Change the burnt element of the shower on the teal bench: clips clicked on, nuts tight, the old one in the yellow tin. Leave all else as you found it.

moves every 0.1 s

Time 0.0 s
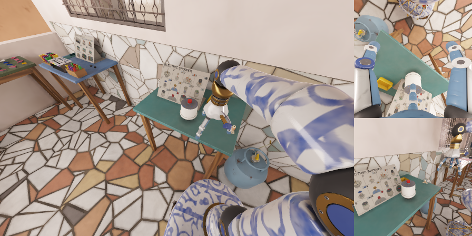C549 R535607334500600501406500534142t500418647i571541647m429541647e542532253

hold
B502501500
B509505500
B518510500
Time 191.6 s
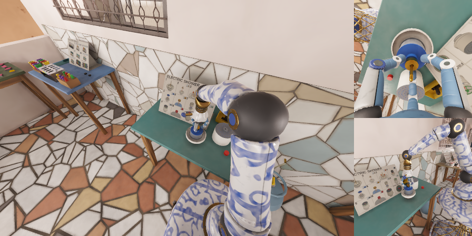C549 R530645362500600500535500594038t500473647i523514646m476513647e535544291

R500500499500449501500
R500500500500448500500
R500500500500448500500
R500500500500448500500
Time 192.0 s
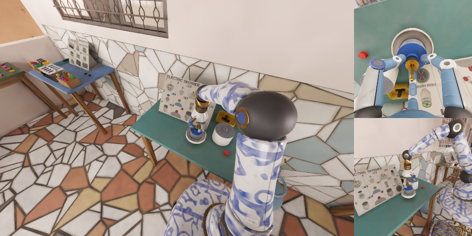C549 R530646362500600500460500592038t500473647i523514646m476513647e539544291

R501500499500449500500
R501500499500449500500
R500500500500449501500
R500499500500448501500
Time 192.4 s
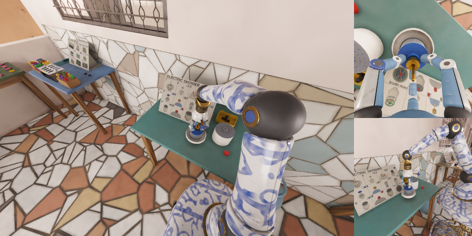C549 R530646362500600500408500538038t500473647i523514646m476513647e543544292

R500499499500448500500
R500500499500448500500
R500500500500449500500
R501499500500449500500
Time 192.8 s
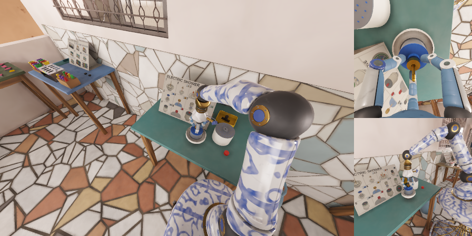C549 R530646362500600500407500463038t500473647i523514646m476513647e547544292

R500499499500448500500e506500500
R500500500501452500500
R500500500501470500500
R501500500500489500500
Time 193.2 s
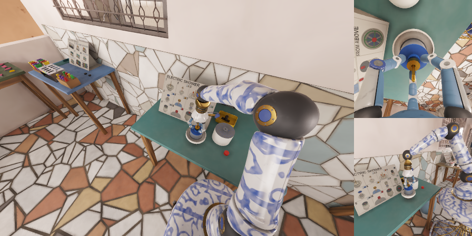C549 R530646362500600500441500419038t500473647i523514646m476513647e550545293

hold
hold
Rt500504500i498499500m503499500
Rt500506500i496497500m505498500
Rt500506500m505497500
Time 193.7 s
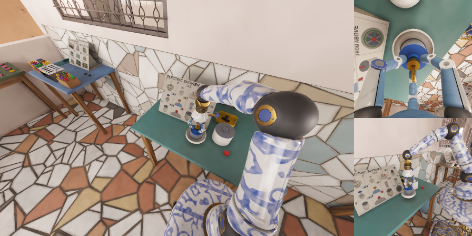C549 R530646362500600500441500419033t500477647i522513646m478512647e550545293

Rt500506499i496497500m505497499
Rt500506499i496498500m505497499
Rt500501499i496498500m501500499
Rt500503499i497498499m504498499
Rt500509496i490494495m512493495
Rt500513494i486492492m516491492
hold
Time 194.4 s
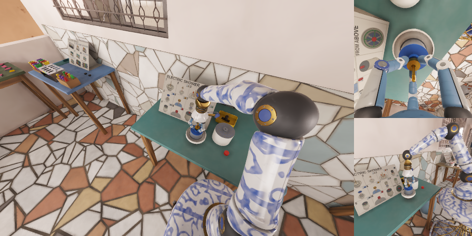C549 R530646362500600500441500419023t500481646i518510646m482510647e550545293

R500500499500503500500
R500499499500521500500
R500499499500540500500t500512495i486492493
R500500499500550500500t500514494i484491492m517490491
